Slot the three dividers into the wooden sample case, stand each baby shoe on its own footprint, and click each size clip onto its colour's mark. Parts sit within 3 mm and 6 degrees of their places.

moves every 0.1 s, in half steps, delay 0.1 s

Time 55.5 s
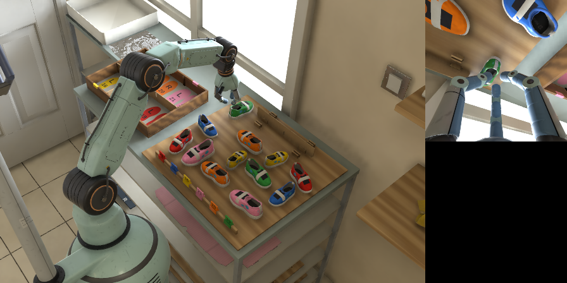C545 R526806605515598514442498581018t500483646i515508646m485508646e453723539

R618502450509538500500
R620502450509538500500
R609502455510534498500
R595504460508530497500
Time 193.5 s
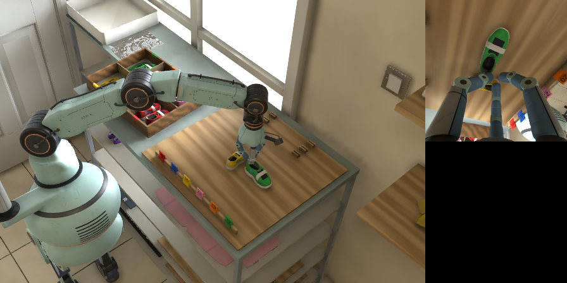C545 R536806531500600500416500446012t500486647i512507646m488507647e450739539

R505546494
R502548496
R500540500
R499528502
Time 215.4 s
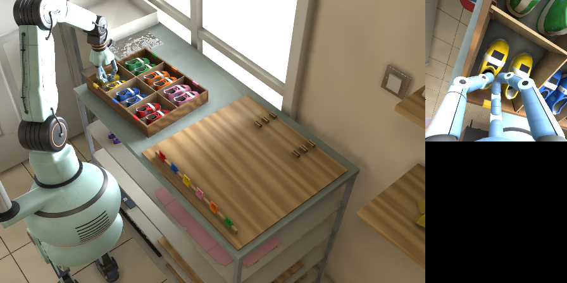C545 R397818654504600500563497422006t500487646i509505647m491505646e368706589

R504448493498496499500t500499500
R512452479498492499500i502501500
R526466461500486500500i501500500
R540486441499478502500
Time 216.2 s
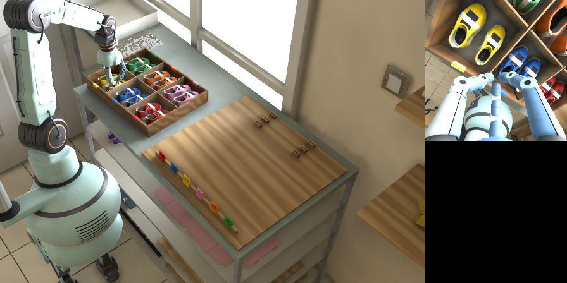C545 R411807633504600500581497442011t500487646i512507646m489507646e367698574

R566500401497462501500
R566500401497462501500
R567500399498464499500
R567500399498464499500
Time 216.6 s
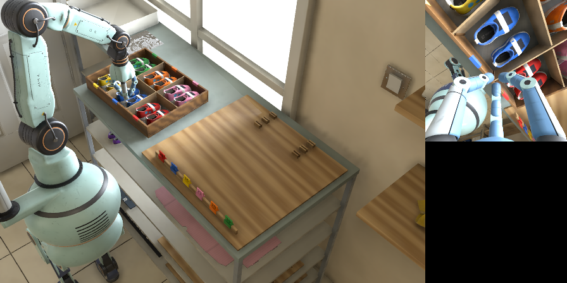C545 R425806611503600500594498467011t500487646i512507646m489507646e368695566

R567500399497462501500
R569500400497462501500
R569500400498464499500
R568502397498462499500
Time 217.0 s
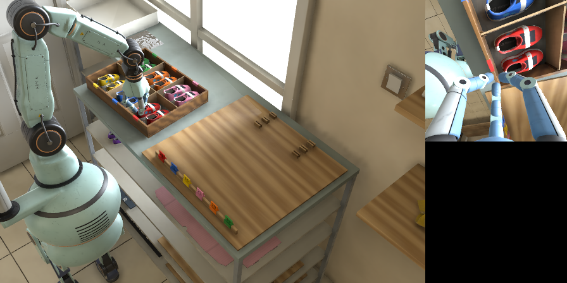C545 R440806589502600501600498495011t500487646i512507646m489507646e372694562

R567502399497462501500
R569500400496462500500
R569500400496462498500
R569500400498464499500
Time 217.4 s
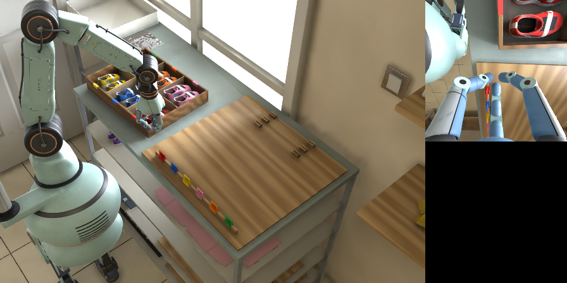C545 R454806567501600500597499523011t500487646i512507646m489507646e381694559

R570500398498464499500
R570502396498462499500
R563504406498466499500
R555510420498470499500
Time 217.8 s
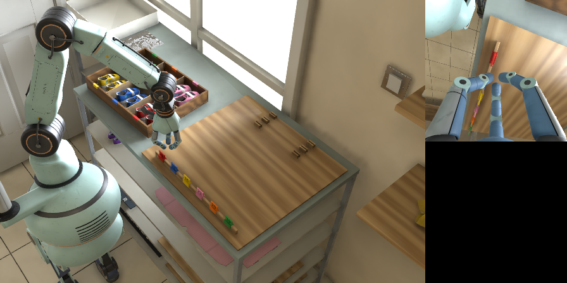C545 R469806544500600501587499549011t500487646i512507646m489507646e394696553

R543516439498476499500
R532518458498484499500
R519514476498492499500
R508510488498496499500
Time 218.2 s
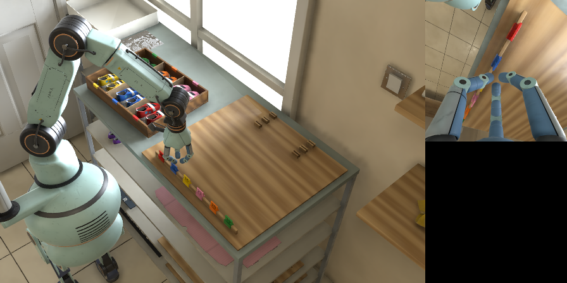C545 R476809533500600501579499562011t500487646i512507646m489507646e405699547

R504504495498498499500
hold
hold
hold
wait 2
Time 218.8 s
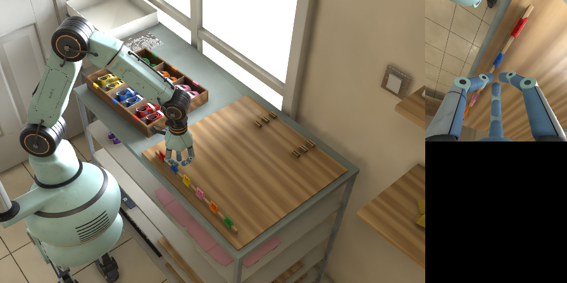C545 R477811531500600500578500563011t500487646i512507646m489507646e407700546

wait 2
R491508509t500497500i503502500m497502500
R482518518500502500500
R479522521
R483522516
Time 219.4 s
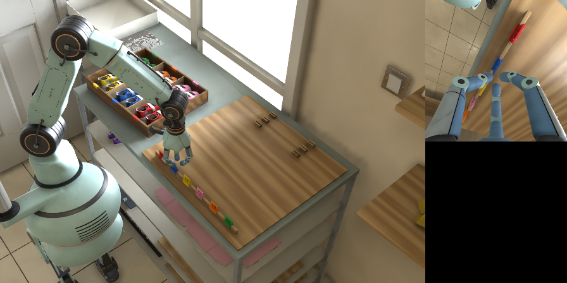C545 R475813534500600500578500563016t500484646i514508646m486508646e406700547

R491528509
R498534504
R500530500
R500520500
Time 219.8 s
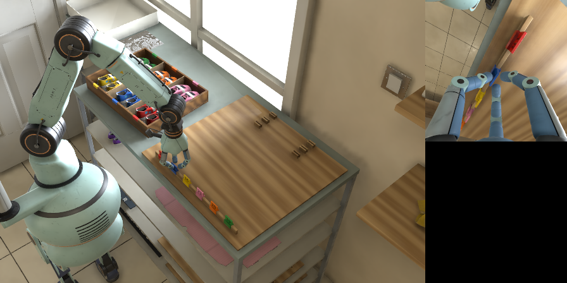C545 R473820536500600500578500562017t500484646i515509646m486508646e408700548

R500508500
hold
Rt500499501
hold
Ri496498500m504498500
hold
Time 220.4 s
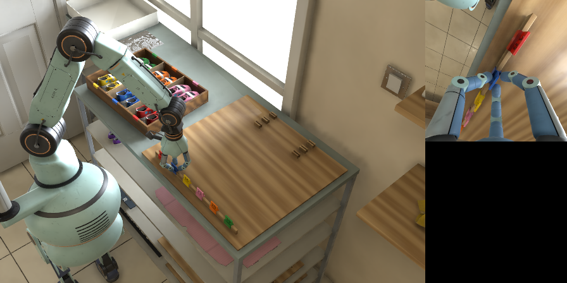C545 R473821535500600500578500562018t500483647i515509646m486509646e409701548

Ri496497500m504498500
Ri496497500m504497500
Ri496497500m504497500
Ri495497500m504497500
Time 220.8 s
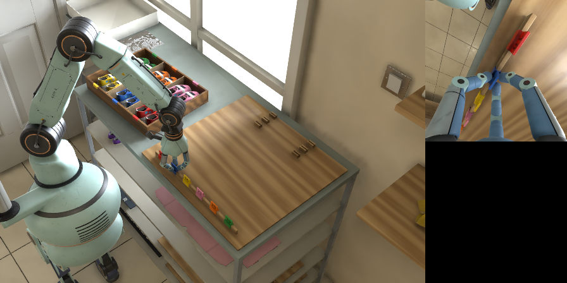C545 R473821536500600500578500563012t500483647i511506647m489507647e409701548

Ri494497499m505496499
Ri494496499m506496499
Rt500506497i492495495m507495495
Rt500507497i492495495m508495495
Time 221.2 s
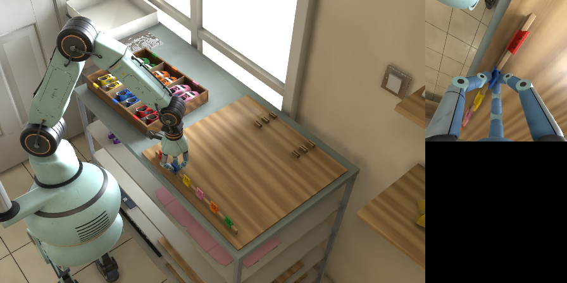C545 R474821536500600500578500563008t500482647i507505648m492505648e409701548

Rt500508498i492494495m508494495
R498498499t500506498i492494495m509494495
R498492499t500507497i491493494m510493494
R498482499t500508496i490492493m511492493
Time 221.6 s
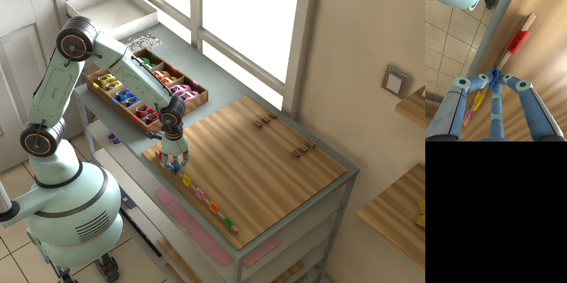C545 R474821536500600500578500563004t500486646i506505647m494505647e409701548

R498470499i489492492m512492492
R499456497t500509496i487491491m513491491
R499448497t500509496i487491491m513491491
R500452500t500510495i486491490m514491490
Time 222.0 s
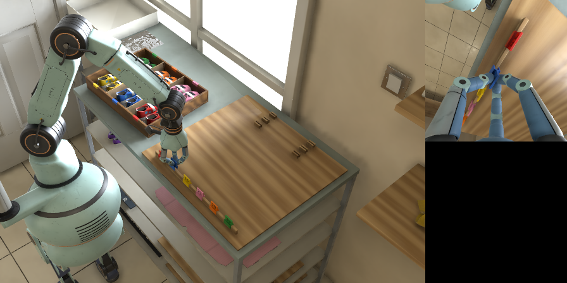C545 R473813535500600500578500562002t500487646i506504646m494504646e405699548

R502462501t500511495i485490490m515490490
R502478501t500512494i484489488m516490488
Ri483489488m517489488
Rt500513493i482488487m518489487
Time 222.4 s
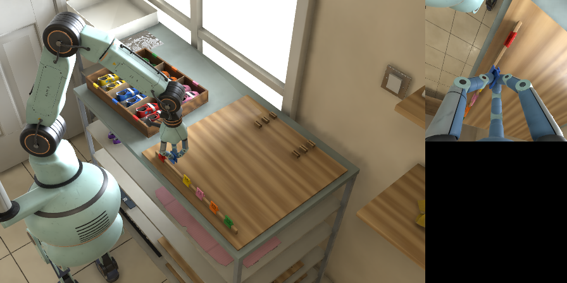C545 R473806535500600500578500562002t500487646i506504646m494504646e401697548

Rt500514493i481488486m519488486
R499498502t500515492i480487485m520487485
R489484513t500516492i479487484m521487484
R477474529t500516491i478486483m522486483
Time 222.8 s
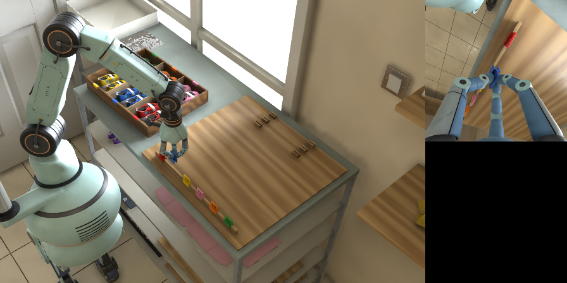C545 R473806536500600500578500562002t500487646i505504647m494504646e401697548

R459480551501498498500t500517491i477486482m523486482
R444492573504498497500t500518490i476485481m523485481
R434498590504498497500t500519489i475485479m524485480
R423500603504496497500i474484479m525484479
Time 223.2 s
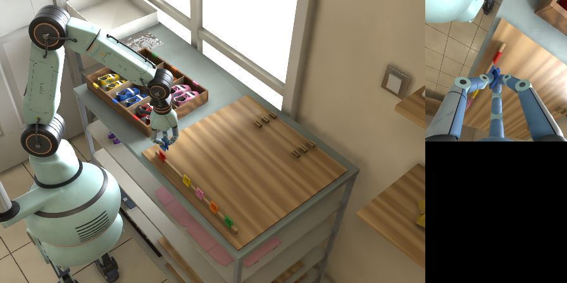C545 R463802549502600501577498563002t500487646i505504647m495504646e390695552

R421500604504498495500t500520488i474484477m526484478
R418500605506498496500t500521487i473483476m527483476
R419500607506496496500t500522487i472483475
R419500607505496498500t500522486i472482474m528482474
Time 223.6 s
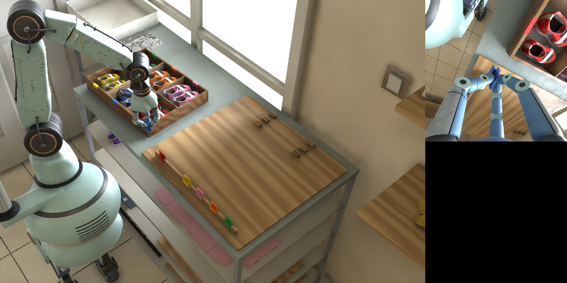C545 R446802572506600503576493565002t500487646i505504647m495504646e373693557

R420500606505496498500t500523486i471482473m529482474
R420500606505496498500t500524485i470481472m530481472
R420500606506496496500
R423500603
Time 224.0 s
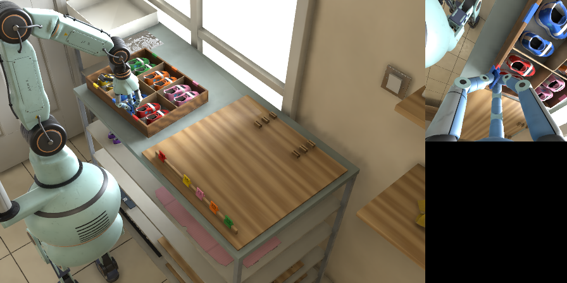C545 R429802596509599506574489567001t500487646i505504647m495505646e361693556

R431504591505498498500
R442508578505498498500
R459512556504498500500
R474516536
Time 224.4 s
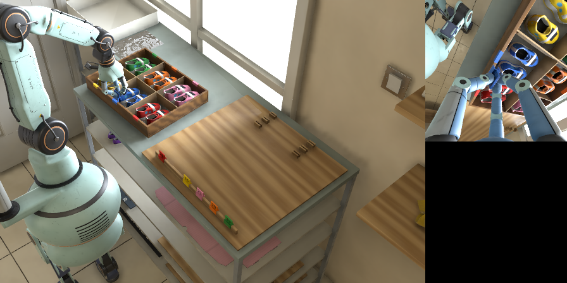C545 R415804614512599508572486567001t500487646i505504647m495505646e359693556

R488514521
R495506511
R498502504
hold
